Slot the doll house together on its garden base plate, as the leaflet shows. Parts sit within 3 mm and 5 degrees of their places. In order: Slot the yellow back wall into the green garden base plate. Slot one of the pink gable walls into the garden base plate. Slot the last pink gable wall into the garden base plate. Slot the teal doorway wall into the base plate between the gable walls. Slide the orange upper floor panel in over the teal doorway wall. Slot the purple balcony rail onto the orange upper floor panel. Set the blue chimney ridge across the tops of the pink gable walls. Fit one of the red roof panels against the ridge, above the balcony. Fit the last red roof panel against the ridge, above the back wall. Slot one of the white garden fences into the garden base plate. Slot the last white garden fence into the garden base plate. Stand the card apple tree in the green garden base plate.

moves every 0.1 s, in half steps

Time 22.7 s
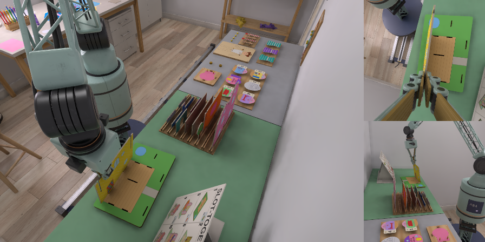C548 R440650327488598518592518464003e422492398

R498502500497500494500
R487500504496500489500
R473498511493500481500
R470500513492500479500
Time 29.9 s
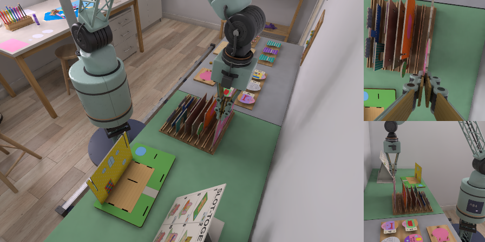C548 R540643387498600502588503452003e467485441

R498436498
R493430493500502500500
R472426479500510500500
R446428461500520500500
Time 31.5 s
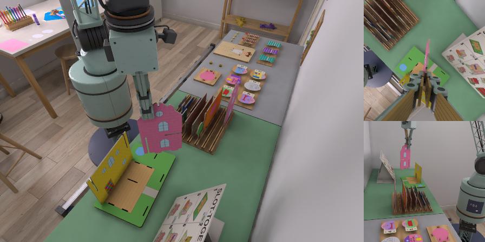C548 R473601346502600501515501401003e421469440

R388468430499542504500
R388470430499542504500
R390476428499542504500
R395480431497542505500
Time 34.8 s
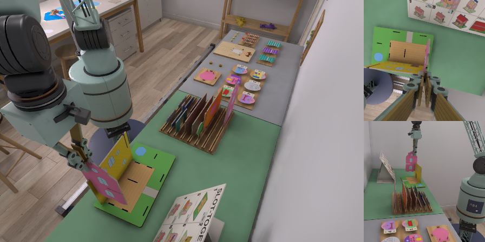C548 R434626320501600500463500407003e410477417

R500534500
R500552500
R500556500
R502552500500502500500
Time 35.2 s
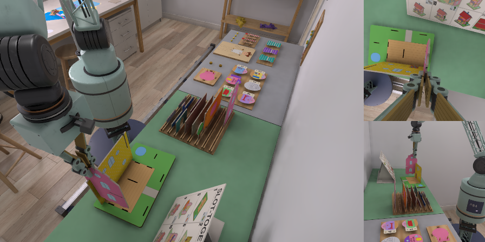C548 R433635320500600500463500407003e411480413

R504542497500502502500
R506530497500502502500
R506520497500502502500
R502512500
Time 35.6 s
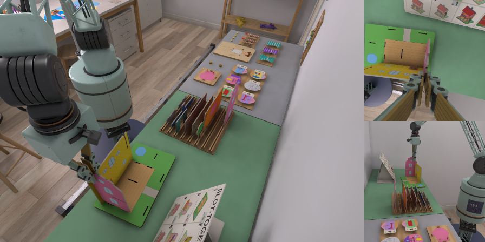C548 R434642320499600501462500408003e413483409

R500510500
hold
R500504500500496500500
R502504500500494500500
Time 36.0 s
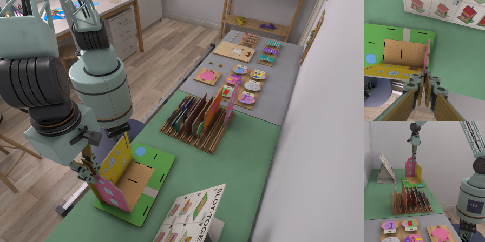C548 R434643320499600500462500407003e413483408

R502504502498494500500
R500504502498494500500
R500504502498494500500
R500504500500500500500
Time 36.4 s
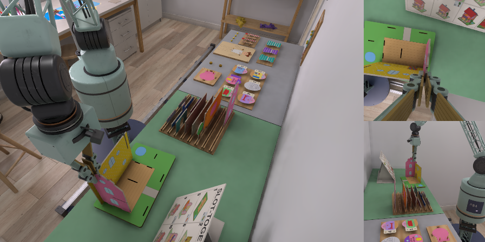C548 R434643320498600499465498406003e414482409

R498506498504504497500
R497506496505508495500
R495504497505508495500
R498504498
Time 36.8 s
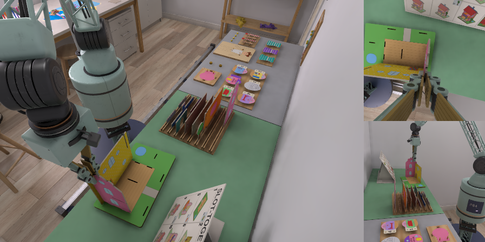C548 R434643320500600501462501407003e413484408

R498504500498502500500
R498506502496500501500
R499506504496498501500
R500506502
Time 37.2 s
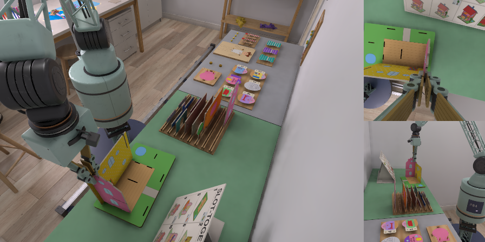C548 R433644320500600500463500407003e412483408

R500506502500498498500
R500508500
R498508500
R500504500500500500500
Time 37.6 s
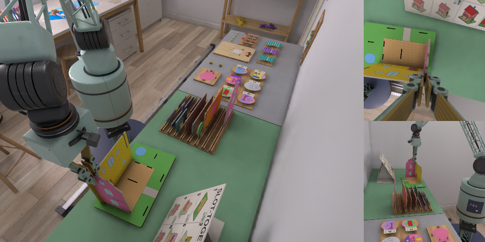C548 R433645320501600500463500407003e412483408

hold
hold
R500504500500500500510
R500504500500500500508
hold
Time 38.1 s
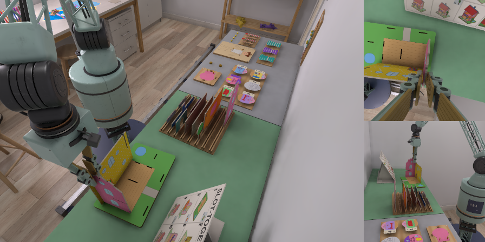C548 R433646320501600500463500407016e412484408

hold
R500494500
R500478500
R500456500
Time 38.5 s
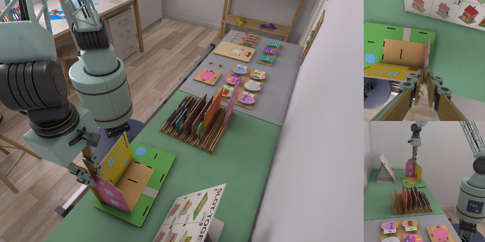C548 R433644320501600500463500407014e412483408

R500438500
R505430503500498500500
R522434519500492500500
R545446537500486500500
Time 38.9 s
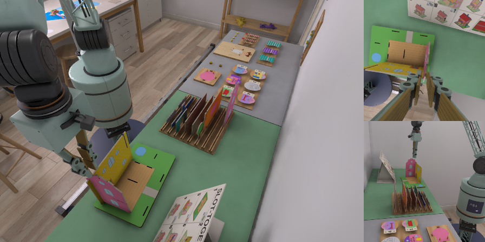C548 R435631322501600499465499406014e411478416

R573460558500476502500
R590470572502468502500
R602480582502464500500
R602486584502462500500
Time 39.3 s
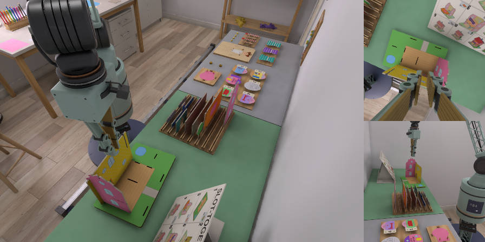C548 R452624336500600499485499401014e417473428

R604490585502462500500
R606492585504464497500
R604494585504466497500
R604496585504466497500
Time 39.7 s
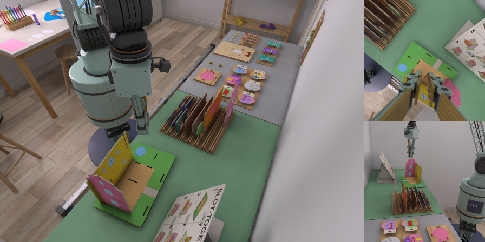C548 R473622353499600498511498401014e425470439

R604498585504466497500
R604496585506468497500
R604496585505468495500
R606498585503466495500
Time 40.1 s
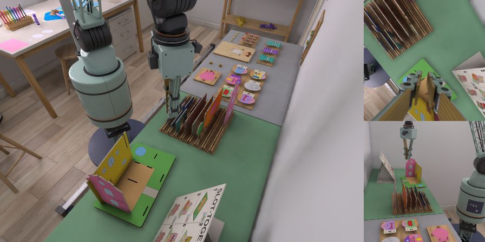C548 R495621371499600498534499406014e433469447

R604498585503466495500
R606498585504466497500
R606498585506466497500
R606500585506466497500
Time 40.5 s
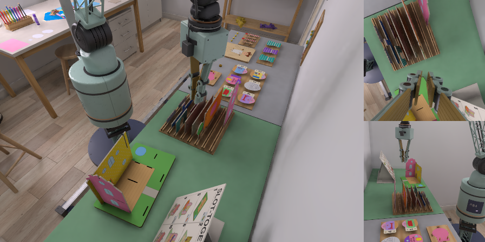C548 R516620389498600498556500417014e442470453

R604500583503466495500
R606504585503464495500
R606504585504462497500
R604508581504462497500
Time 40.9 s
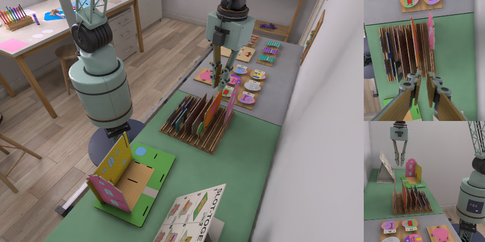C548 R538620406498600498576500434014e453473459

R594514575504466497500
R580518563505472495500
R554524541505482495500
R528524521503492495500
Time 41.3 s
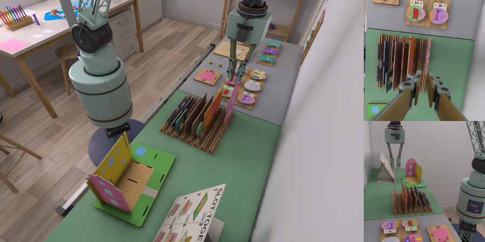C548 R554624419498600499587501451014e464477462

R512518508
R507512503501498496500
R502506502502498498500
hold
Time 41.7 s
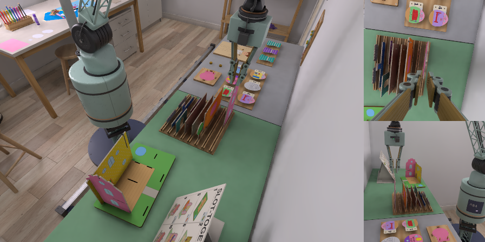C548 R555626420500600500588500453014e466478462

R500502500
hold
hold
hold
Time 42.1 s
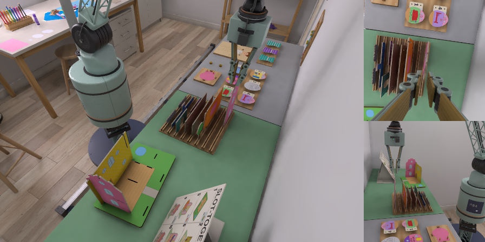C548 R555627420500600500588500453014e466478462

R500520500
R502542500
R502564500
R500568500
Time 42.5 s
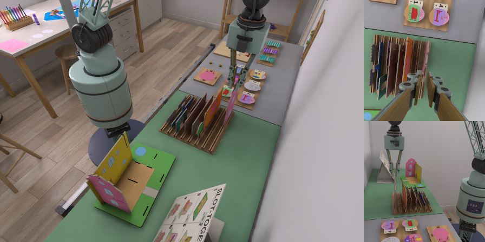C548 R556634420500600500588500453014e469480460

R500562500
R500550500
R500526500
hold
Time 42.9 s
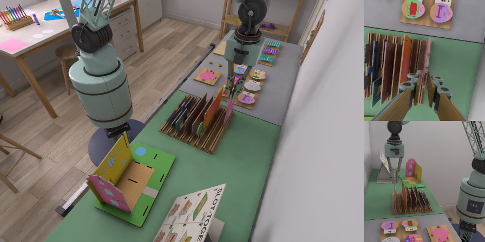C548 R556645420500600500588500453014e474484458

hold
R498498500500500498486
hold
R500500500500500500500
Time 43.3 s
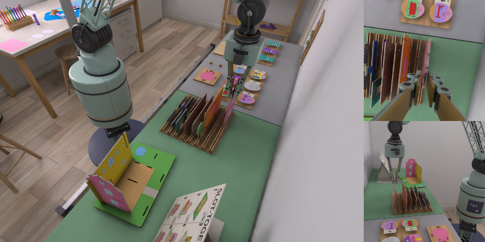C548 R555644420501600500588499453013e474483458

hold
hold
hold
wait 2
R500480500
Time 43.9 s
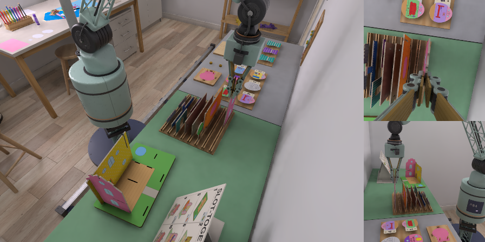C548 R556644420500600500588500453003e474483458

R500458500
R498436500
R495426495500502500500
R476418478500508502500
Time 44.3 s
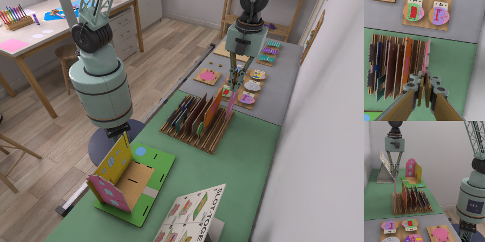C548 R555633420501600500588499452003e468479461

R454416457502516500500
R432422437502526500500
R418434427500532500500
R409448422500536502500
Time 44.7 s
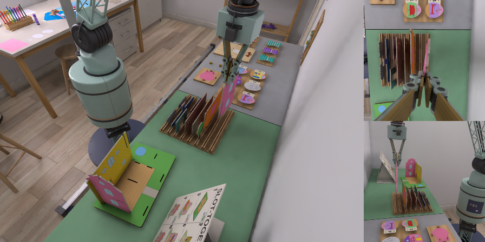C548 R543617408502600501579499438003e453472460

R403454424499540504500
R400460426499542504500
R397466431499542504500
R391468434499542504500
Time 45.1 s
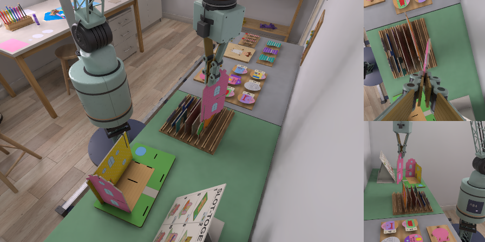C548 R522608393503600501558499418003e439468458

R388470438499544504500
R385470445499544506500
R385472449499546506500
R382470454499546506500
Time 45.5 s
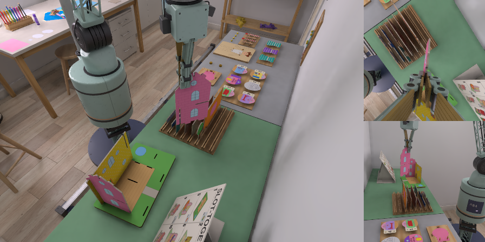C548 R499602381503600501529500404003e426464458

R381472458499546504500
R379472460499548504500
R379474460499550506500
R380476462499550506500
